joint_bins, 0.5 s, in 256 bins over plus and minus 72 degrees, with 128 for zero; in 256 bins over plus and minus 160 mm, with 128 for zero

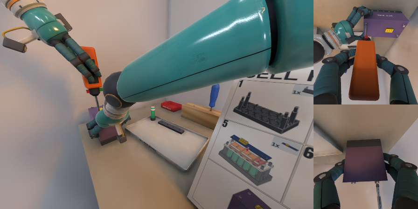R joints 100 -10 -95 62 64 -28 -52, 369 379 54, 20 68 -71, -96 28 0, 74, tips 0 -48 145, 12 43 146, -12 43 146. L joints 137 12 119 139 96 86 -46, 347 384 244, 51 -16 -84, 30 95 0, 35, tips 0 26 145, 12 -27 146, -12 -27 146. Torso joints 472. Base. Head 33 20. Camera 185 50 264, 79 51 -34, 54 -84 0

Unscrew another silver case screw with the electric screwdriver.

128 128 128 128 128 128 128 118 128 128 128 128 128 128 128 128 128 128 128 128 128 128 128 128 42 128 128 128 128 128 128 128 128 128 128 128 128 128 128 128
